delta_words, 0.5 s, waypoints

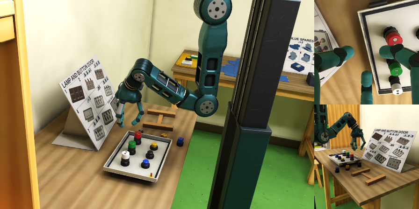R -70 576 1081, -4 100 -3, 56 0 -83, 44, tips 0 -31 152, 26 15 153, -26 15 152. Base. Camera 696, 4 42 91, 100 -9 0

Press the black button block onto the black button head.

R right 52 down 47 away 81 cw 44 tipright 3 open 1t500500500i500500500m500500500 B500500500
